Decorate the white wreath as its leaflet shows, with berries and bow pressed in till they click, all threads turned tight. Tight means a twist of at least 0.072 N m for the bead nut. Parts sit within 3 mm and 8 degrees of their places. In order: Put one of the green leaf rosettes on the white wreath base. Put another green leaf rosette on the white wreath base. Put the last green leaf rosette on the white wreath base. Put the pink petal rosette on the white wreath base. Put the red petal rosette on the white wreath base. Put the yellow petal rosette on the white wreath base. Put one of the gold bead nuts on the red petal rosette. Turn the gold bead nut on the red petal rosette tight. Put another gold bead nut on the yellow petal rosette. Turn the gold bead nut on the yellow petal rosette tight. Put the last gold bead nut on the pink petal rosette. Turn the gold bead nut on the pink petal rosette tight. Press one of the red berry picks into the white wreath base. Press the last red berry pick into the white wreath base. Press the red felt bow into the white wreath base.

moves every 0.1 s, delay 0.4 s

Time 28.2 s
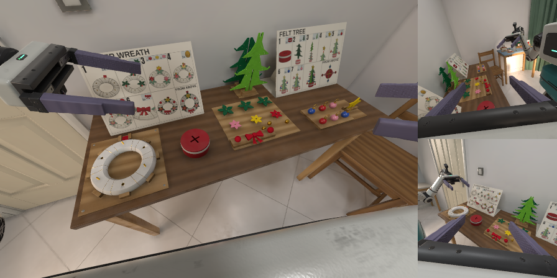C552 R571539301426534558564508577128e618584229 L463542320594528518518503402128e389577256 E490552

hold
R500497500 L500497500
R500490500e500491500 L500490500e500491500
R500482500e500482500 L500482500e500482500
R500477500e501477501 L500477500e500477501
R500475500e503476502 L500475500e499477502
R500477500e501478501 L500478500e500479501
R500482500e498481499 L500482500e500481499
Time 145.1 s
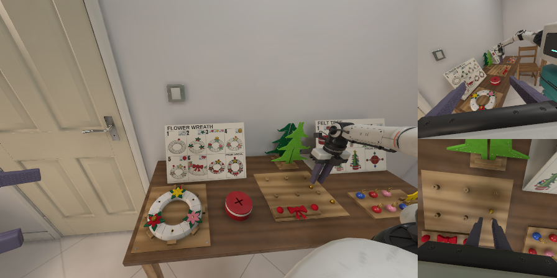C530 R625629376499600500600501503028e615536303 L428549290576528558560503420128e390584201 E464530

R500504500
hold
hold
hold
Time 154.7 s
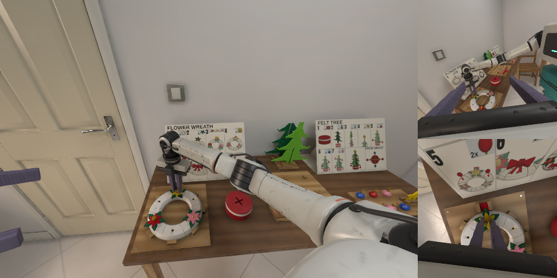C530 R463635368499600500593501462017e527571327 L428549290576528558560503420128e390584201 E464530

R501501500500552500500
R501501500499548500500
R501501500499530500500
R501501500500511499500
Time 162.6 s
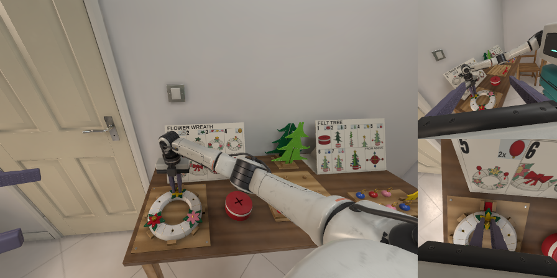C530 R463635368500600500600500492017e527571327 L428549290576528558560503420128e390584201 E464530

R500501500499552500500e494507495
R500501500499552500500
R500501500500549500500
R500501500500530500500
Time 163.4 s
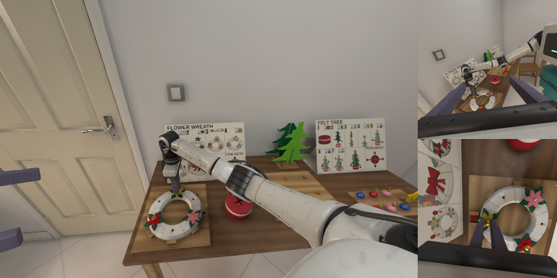C530 R463635368500600500491500400017e524575324 L428549290576528558560503420128e390584201 E464530

R500501500500500500508
hold
hold
R500500500500496500500
R500500500500477500500
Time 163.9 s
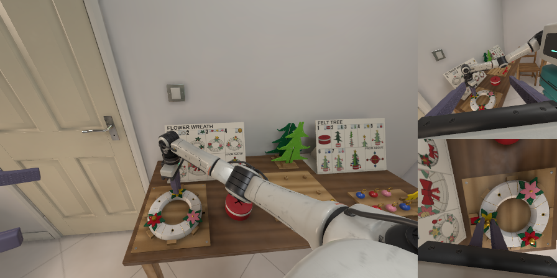C530 R463635368500600500482500402020e524576323 L428549290576528558560503420128e390584201 E464530

R500499501500458500500
R500499501500450500500
R500499500500448500500
R500500500500448500500
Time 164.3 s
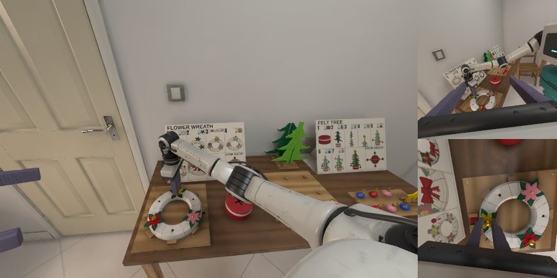C530 R463635367500600500489500401025e524576323 L428549290576528558560503420128e390584201 E464530

R500500500500448500500
R500500500500448500500
R499500500500447501500e502499501
R500500500500447500500
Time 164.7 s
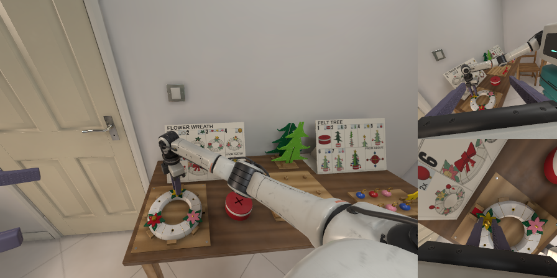C530 R463635367500600500561500421025e525573325 L428549290576528558560503420128e390584201 E464530

R500500499500448500500
R500500500500448500500
R500500501500448500500
R500500500500448500500
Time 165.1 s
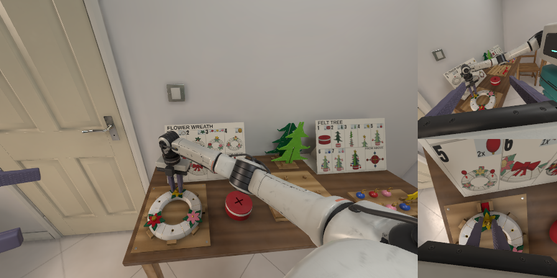C530 R463635367500600500600500499025e526571327 L428549290576528558560503420128e390584201 E464530

R500500500500448500500
R500499500499448500500
R500500500499448500500
R500500500500448500500
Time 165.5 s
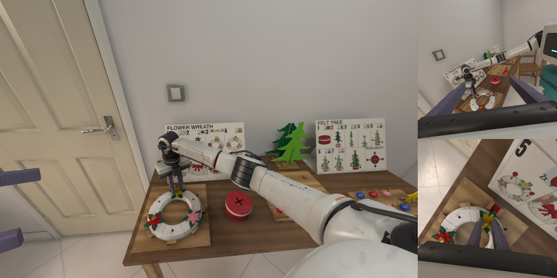C530 R463635368500600500577500563025e527569328 L428549290576528558560503420128e390584201 E464530

R500500500500448500500
R500500500500448500500
R500500500500448500500
R500500500500447500500e499499501
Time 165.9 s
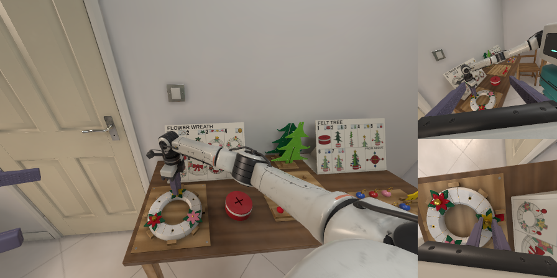C530 R463635367500600500509500600025e528567329 L428549290576528558560503420128e390584201 E464530

R500500500500447500500
R500500500499448500500
R500499501500448500500
R500500500500448500500
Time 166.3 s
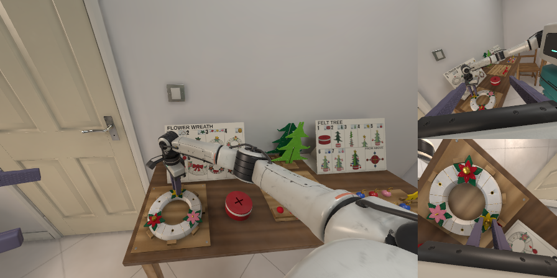C530 R463635368500600500427500568025e528565330 L428549290576528558560503420128e390584201 E464530

R500500500500448500500
R500500500500448500500
R500500500500451500500
R500500500500470500500
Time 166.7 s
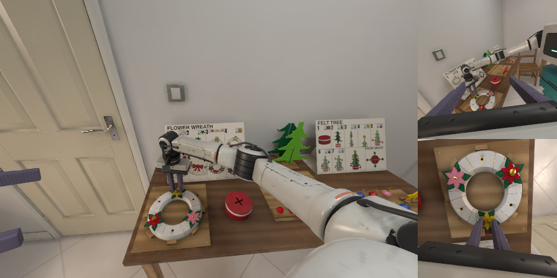C530 R463635368500600500400500505025e528563330 L428549290576528558560503420128e390584201 E464530

R500500500500490500500
hold
R500500500
R500500500500500500488
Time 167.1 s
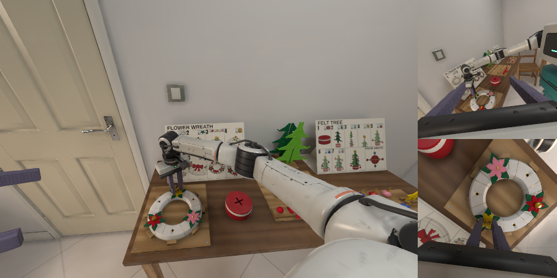C530 R463635368500600500422500437025e529562331 L428549290576528558560503420128e390584201 E464530

hold
hold
hold
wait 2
R500500500500504500500
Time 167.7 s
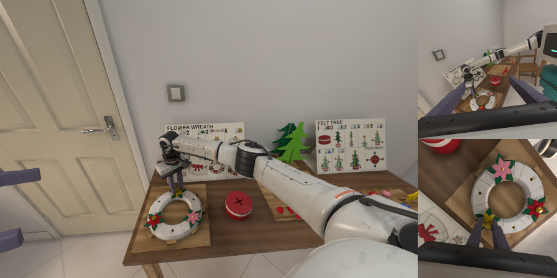C530 R463635368500600500425500434022e529562331 L428549290576528558560503420128e390584201 E464530

R500500500500523500500
R500500500500542500500
R500500500500550500500e498506498
R500500500500552500500
R500500499499552500500
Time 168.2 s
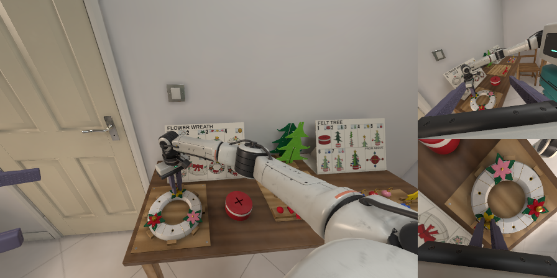C530 R463635368500600500423500436017e529562331 L428549290576528558560503420128e390584201 E464530

R500500499499552500500
R500500500500552500500
R500500500500552500500
R500500500500553500500
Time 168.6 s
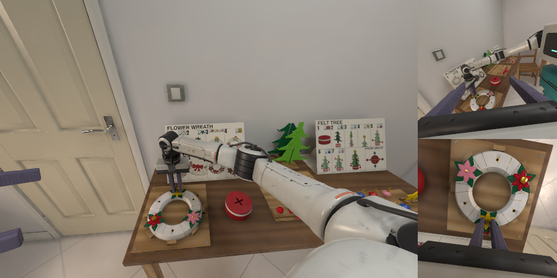C530 R463635368500600500400500502017e528564330 L428549290576528558560503420128e390584201 E464530

R500501500500553500500
R499501500500552500500
R499501500500552500500e500508496
R499501500500552500500
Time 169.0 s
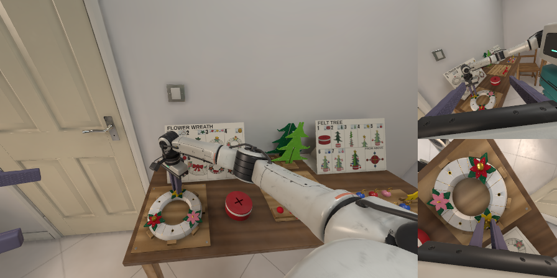C530 R463635368500600500431500573017e528565330 L428549290576528558560503420128e390584201 E464530

R500501500500552500500
R500501500500552500500
R500501500500552500500
R500501500500553500500
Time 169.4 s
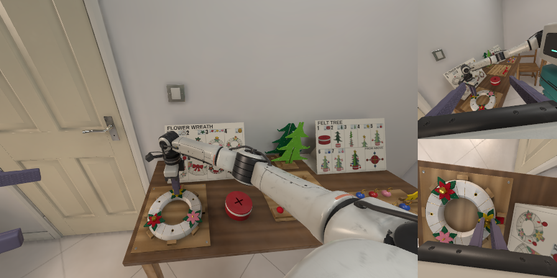C530 R463635368500600500515500599017e527567329 L428549290576528558560503420128e390584201 E464530

R500501500500553500500
R500501501500552500500
R500501501500552500500
R500501500500552500500e498508495
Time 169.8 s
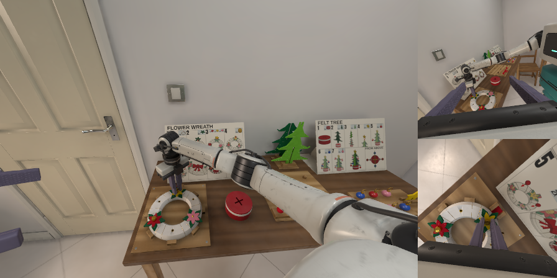C530 R463635367500600500581500558017e527569328 L428549290576528558560503420128e390584201 E464530

R500501500500552500500
R500501500500552500500
R501501500500552500500
R501501500500552500500
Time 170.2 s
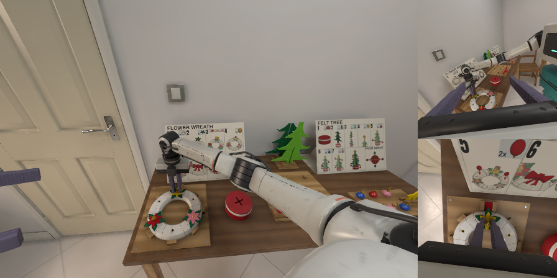C530 R463635368500600500600500492017e527570327 L428549290576528558560503420128e390584201 E464530

R501501500500553500500
R501501500499553499500
R501501500499548500500
R501501500500530500500
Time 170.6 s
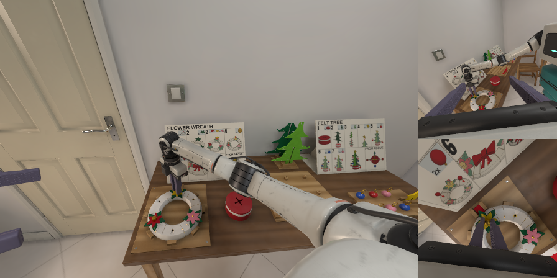C530 R463635368499600501556501417017e526574325 L428549290576528558560503420128e390584201 E464530

hold
hold
hold
R500501500500500499510
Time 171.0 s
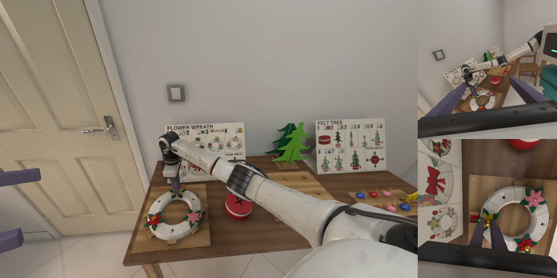C530 R463635368499600500486500401017e525575324 L428549290576528558560503420128e390584201 E464530

R500501500500500499508
R500501500500500500500
hold
R500500500
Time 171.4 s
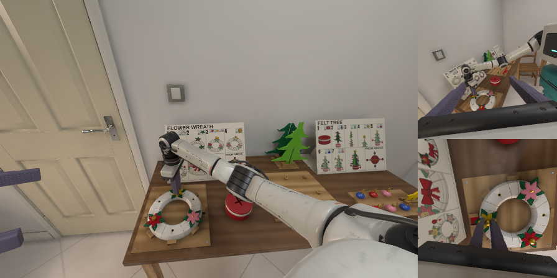C530 R463635368500600500482500402017e524575324 L428549290576528558560503420128e390584201 E464530

hold
R500500500500488500500e499501499
R500500500500467500500
R499500500500453500500
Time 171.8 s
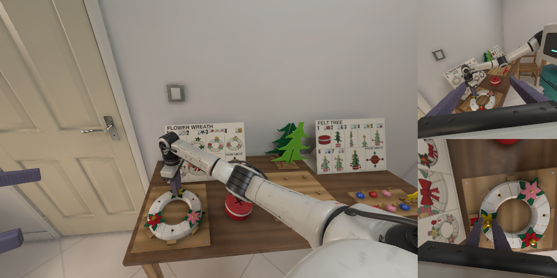C530 R463636368500600500482500402025e524575324 L428549290576528558560503420128e390584201 E464530

R500499501500449500500
R500499500500448500500
R500500500500448500500
R500500500500448500500
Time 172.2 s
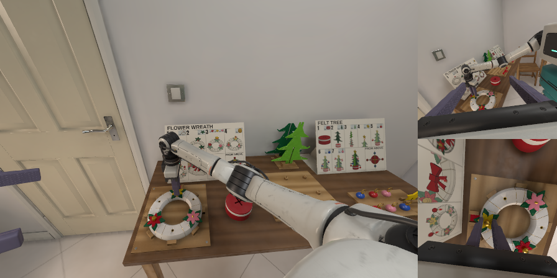C530 R463636368500600500524500403025e525575324 L428549290576528558560503420128e390584201 E464530

R500500500500448500500
R500500500500448500500
R500500500500448501500e502498503
R500499500500448501500
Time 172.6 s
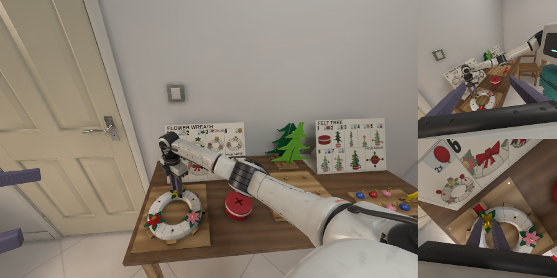C530 R463636368500600500581500441025e526572326 L428549290576528558560503420128e390584201 E464530

R500500500500448500500
R499500500500449500500
R500500500500449500500
R500499500500448500500
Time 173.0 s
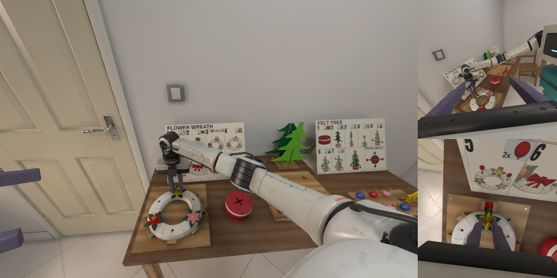C530 R463635367499600500599501517025e527570327 L428549290576528558560503420128e390584201 E464530

R500500500500448500500
R500500500500448500500
R500499500500448500500
R500500500500448500500e501499500
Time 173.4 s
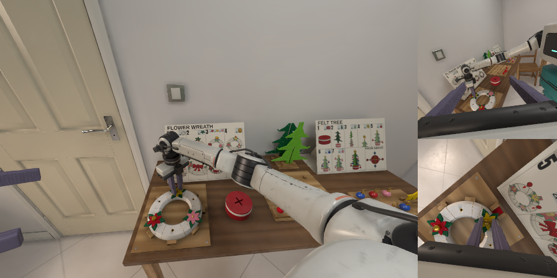C530 R463635368500600500557500582025e528568328 L428549290576528558560503420128e390584201 E464530

R500500500500448500500
R500500500500448500500
R500500500500449500500
R500500500500449500500
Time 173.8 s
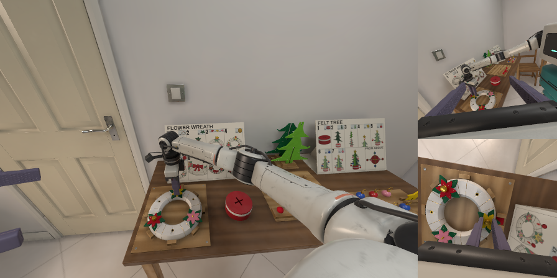C530 R463635368500600500481500598025e528566329 L428549290576528558560503420128e390584201 E464530

R500500500500448500500
R500500500500460500500
R501500500500481500500
hold
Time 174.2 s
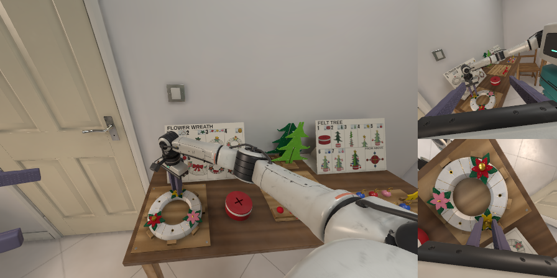C530 R463635367500600500417500556025e528565330 L428549290576528558560503420128e390584201 E464530

R500500500
hold
R500500500500500500475
hold
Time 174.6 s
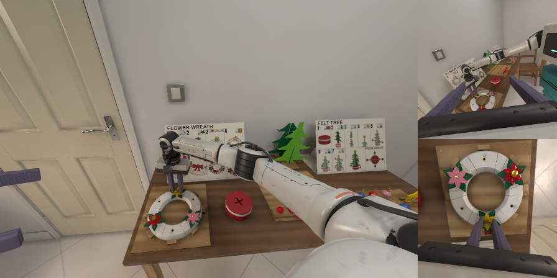C530 R463635368500600500401500512025e529563330 L428549290576528558560503420128e390584201 E464530

R500500500
hold
hold
hold
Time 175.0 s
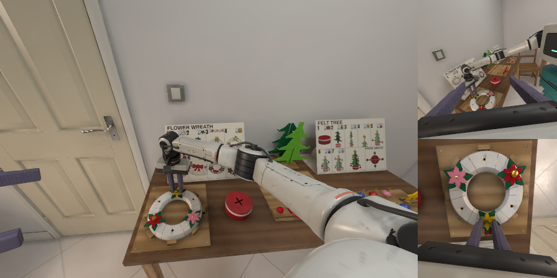C530 R463635367500600500401500512025e529563330 L428549290576528558560503420128e390584201 E464530

R500500500500512500500
R500500500499533500500
R500500500499546500500
R500500500500550500500
R500500500500551500500e499507498
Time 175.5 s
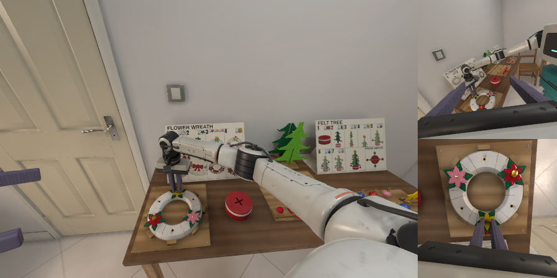C530 R463635367500600500401500514017e529563330 L428549290576528558560503420128e390584201 E464530

R500500500500551500500
R500500500500551500500
R500500500500551500500
R500500500500551500500
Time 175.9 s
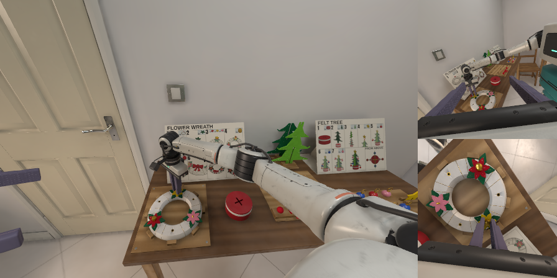C530 R463635367499600500433500574017e529564330 L428549290576528558560503420128e390584201 E464530

R500500500500551500500
R500500500500551501500
R500500500500551501500
R500500500499551500500
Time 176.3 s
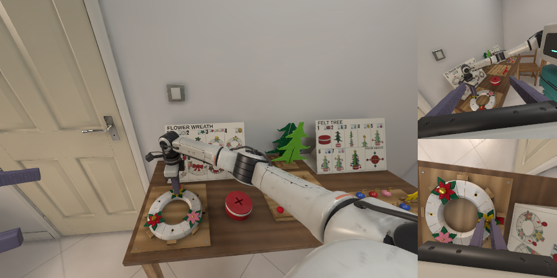C530 R463635368499600500514500599017e528567329 L428549290576528558560503420128e390584201 E464530

R500500500499551500500e496507496
R500500500500551500500
R500500500500551500500
R500500500500551500500
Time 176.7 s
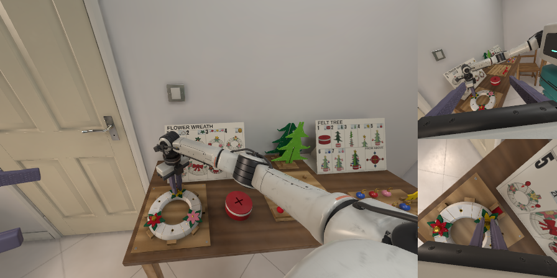C530 R463635368499600500580501560017e528568328 L428549290576528558560503420128e390584201 E464530

R500500500500552500500
R500500500500552500500
R500500500500552500500
R500500500500547500500
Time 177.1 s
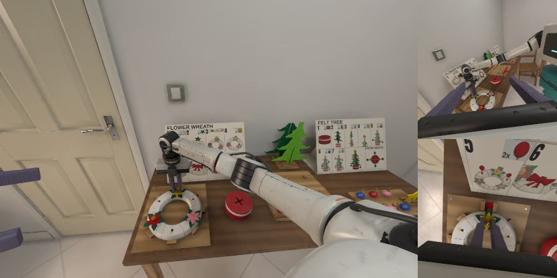C530 R463635368499600501600501497017e527570327 L428549290576528558560503420128e390584201 E464530

R500500500500538501500
R500500500500527500500
R500500500500517500500e497504496
R500500500500509500500
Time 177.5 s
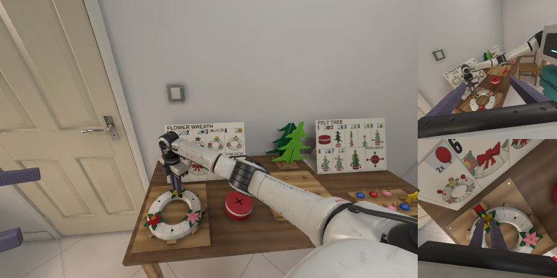C530 R463635368500600501569501428017e526572326 L428549290576528558560503420128e390584201 E464530

hold
hold
hold
R500500500500516500500
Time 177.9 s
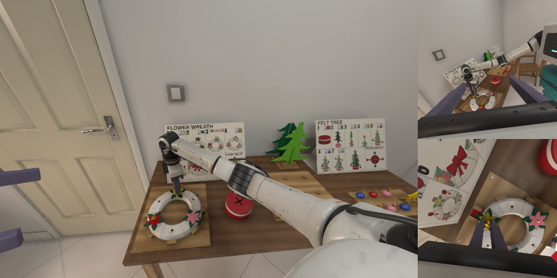C530 R463635368500600501539501408017e525574325 L428549290576528558560503420128e390584201 E464530

R500500500500530500500
R500500500500523500500
R500500500500510500500
R500500500500504500500
hold
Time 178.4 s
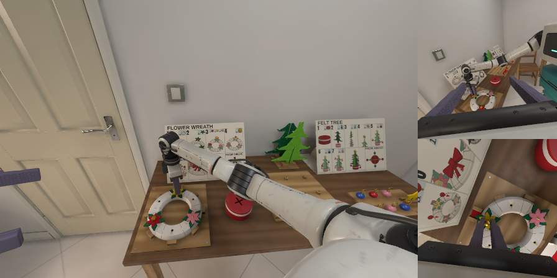C530 R463635368500600501530501405017e525574324 L428549290576528558560503420128e390584201 E464530

hold
R499500500500500500510
R499500500500500500508
hold
